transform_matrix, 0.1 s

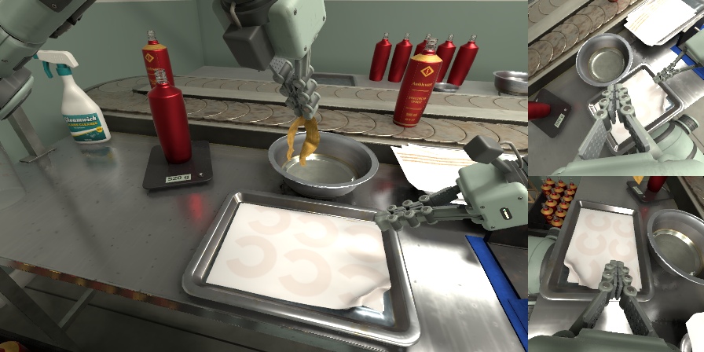R 484 -107 94, 10 76 -64, 99 -13 0, 0. L 492 45 268, 56 -24 -79, -42 -91 -2, 1. Camera 153 20 387, 79 19 -58, 23 -97 0
right matrix: 0.081 0.991 0.104 0.484 0.637 -0.132 0.759 -0.107 0.766 0.005 -0.642 0.094; gripper: 0.000
left matrix: 0.715 -0.419 0.560 0.492 -0.343 -0.908 -0.241 0.045 0.610 -0.020 -0.792 0.268; gripper: 0.001

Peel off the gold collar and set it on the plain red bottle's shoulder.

right matrix: 0.081 0.992 0.101 0.483 0.637 -0.130 0.760 -0.117 0.767 0.002 -0.642 0.107
left matrix: 0.738 -0.288 0.610 0.522 -0.240 -0.957 -0.161 0.087 0.631 -0.027 -0.776 0.284; gripper: 0.000
